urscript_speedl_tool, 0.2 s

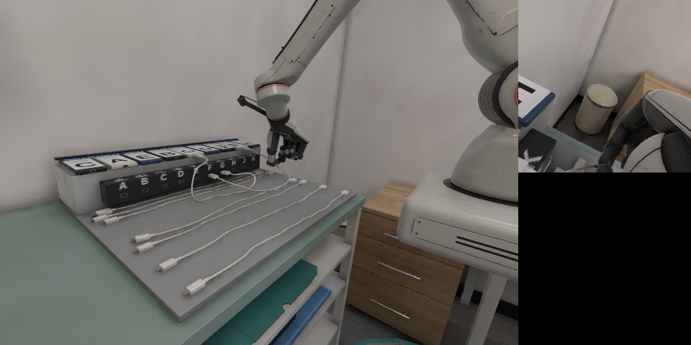R 71 206 833, -12 98 18, 64 -6 76, 0, tips 25 57 154, 27 73 156, 9 62 97, -14 58 87, -30 56 78. Base. Camera 254, 1 27 96, 100 -5 0

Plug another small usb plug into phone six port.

speedl(in_tool([0.000, 0.000, 0.000, 0.00, 0.00, 0.00]), a=5)
rq_move(255)
set_thumb([0.006, 0.032, -0.021])
set_index([0.010, -0.032, -0.021])
set_middle([0.001, 0.000, -0.020])
set_ring([0.001, 0.004, -0.019])
set_little([0.003, 0.005, -0.014])
set_base([0.000, 0.000, 0.00])
